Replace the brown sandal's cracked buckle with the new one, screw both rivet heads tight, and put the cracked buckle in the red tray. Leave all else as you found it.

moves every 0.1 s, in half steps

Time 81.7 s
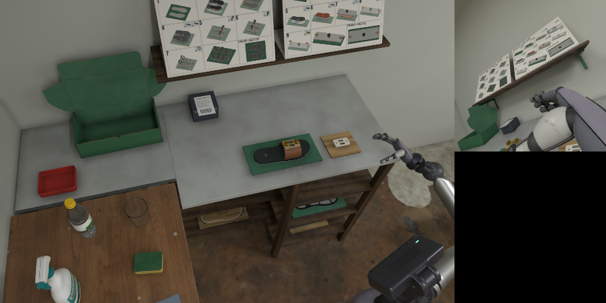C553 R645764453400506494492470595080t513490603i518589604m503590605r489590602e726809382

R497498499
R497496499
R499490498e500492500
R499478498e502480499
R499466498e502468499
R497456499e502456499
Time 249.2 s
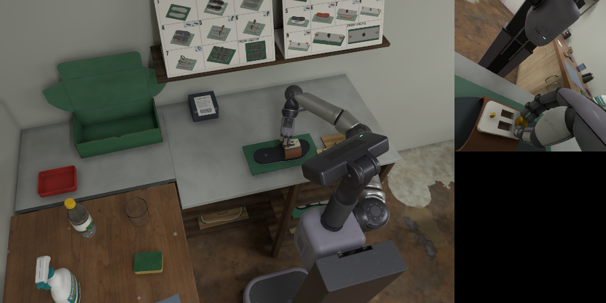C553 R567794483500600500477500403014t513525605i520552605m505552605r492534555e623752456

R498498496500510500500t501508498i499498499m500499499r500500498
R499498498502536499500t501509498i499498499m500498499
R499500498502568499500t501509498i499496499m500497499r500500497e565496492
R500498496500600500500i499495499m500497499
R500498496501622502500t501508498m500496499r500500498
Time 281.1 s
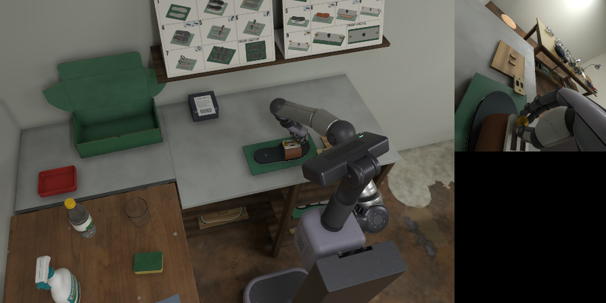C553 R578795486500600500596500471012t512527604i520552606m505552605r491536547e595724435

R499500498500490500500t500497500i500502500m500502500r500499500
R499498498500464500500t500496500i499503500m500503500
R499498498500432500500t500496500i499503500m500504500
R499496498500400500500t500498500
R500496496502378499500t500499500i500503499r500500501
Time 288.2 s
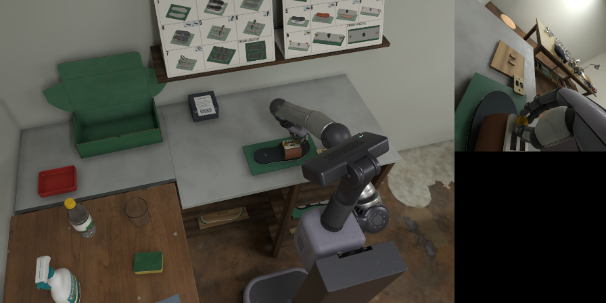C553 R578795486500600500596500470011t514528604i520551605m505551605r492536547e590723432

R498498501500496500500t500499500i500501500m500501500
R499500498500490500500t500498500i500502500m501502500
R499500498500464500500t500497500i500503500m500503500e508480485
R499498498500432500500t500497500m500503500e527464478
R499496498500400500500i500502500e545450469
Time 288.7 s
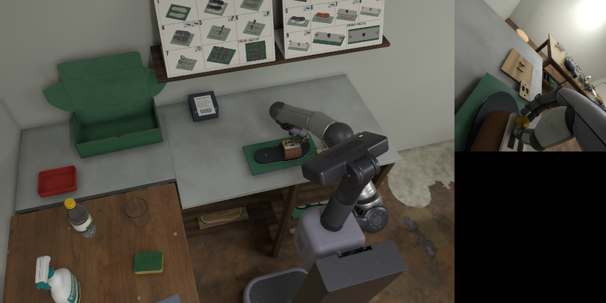C553 R578795486500600500600500496018t513524604i520555605m505554605r492536547e592721430

R501496497500378500500t500499500
R500496496500366500500i500502500m500501500r500499502e565440452
R498496496500362500500t500499500m500501500r500498505
R498496496500362500500r500498506e591452464
R498496496500362500500r500499505
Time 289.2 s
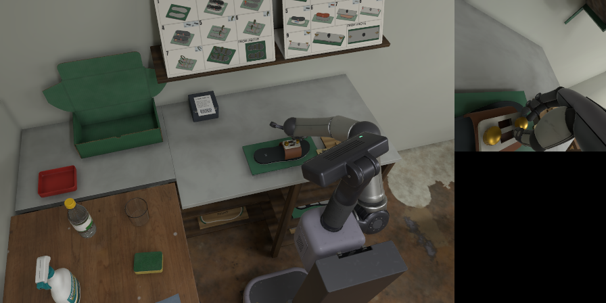C553 R578794486500600500558500582020t513523604i520557606m505556605r492534552e606709421

R498498496500360500500t499499501r500500504e617478489
R498498496500362500500m500501501
R500498496500366500500
R501500497500374500500m500501500
R500500500501380502500
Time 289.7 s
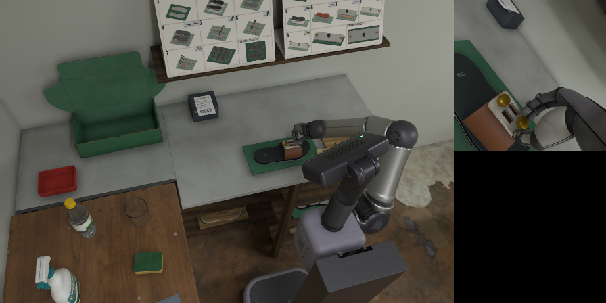C553 R578794485501600499462501593022t512522605i520557606m505557605r492534555e633709423

R499500503501386502500
R501498502500390500500
R504498503502390499500
R503498501502386499500
R501498502500378500500
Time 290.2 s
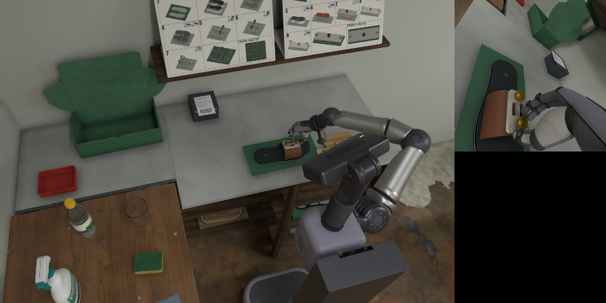C553 R578794485501600500406501534022t512522605i520557606m505557605r492534555e659734436

R500498500500370500500
R498500501499362503500
R497500499499360503500
R496500500499358503500e405538561
R496498497501360502500
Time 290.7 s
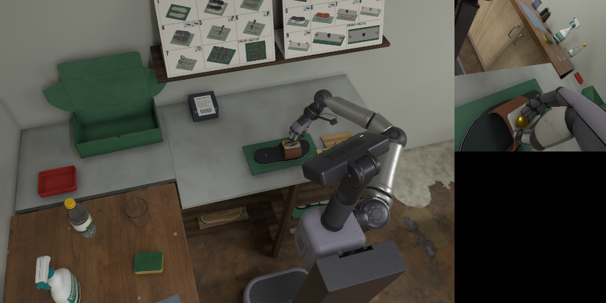C553 R579794486500600501422501438022t512522605i520557606m505557605r492534555e648747449

R496498497500368500500
R496500497499384498500
R496500497499416498500
hold
hold
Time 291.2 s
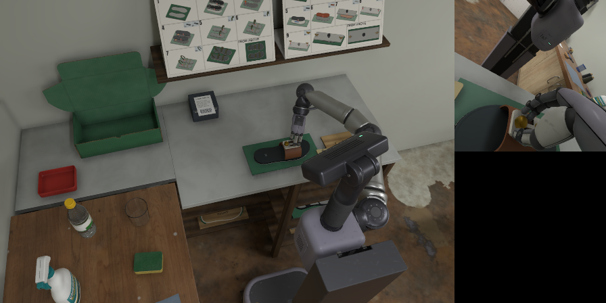C553 R578794486500600500476499403022t512522605i520557606m505557605r492534555e630750455

R501498497502496499500
hold
hold
Rt500506500i500494500m500495501
Rm500495501
R498498496502502499500i500494500m500495500
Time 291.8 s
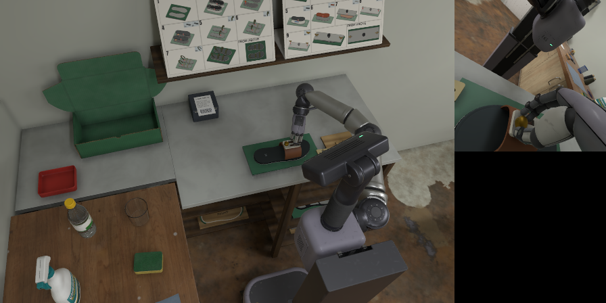C553 R578794486500600500477500403015t512526605i520553606m505554606r492534555e630750455

Rt500504499i499498499m500498499
R498498496500504500500t501508497i499496498m500497498r500500499
R499498498500510500500t501509497r500500497
R499498498500536500500t501509497m500497499
R498498496500568500500t501511497i499495499m499496499
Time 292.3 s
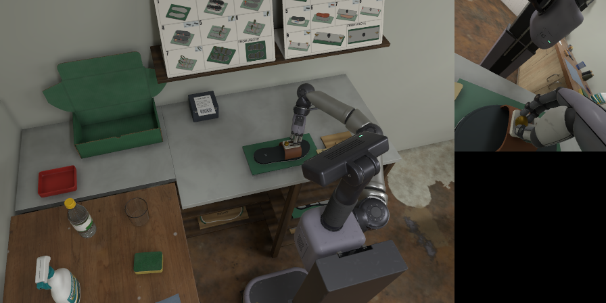C553 R578795486500600501470501405011t512528604i520552605m506552605r492534553e632749455

R500498496500600500500r500500498e589494476
R500498496500622500500i499494498m500496498r500500498
R500498496501634502500i499494498m500496498r500500498
R498498496501638502500
R498498496501640502500r500500498e587466437
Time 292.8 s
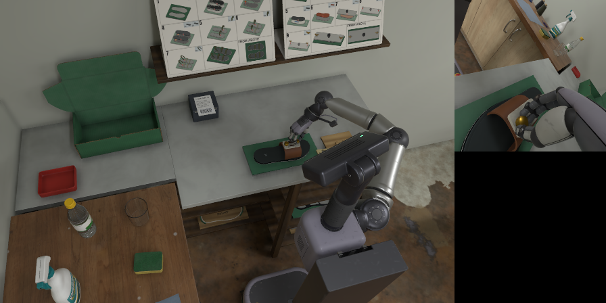C553 R579795486502600501408502462010t512528604i520551605m505552605r492534550e652746447

R498498496501638502500
R496498497502632504500
R496498496502624504500r500501498
R496498496502618504500
R496498496502614504500
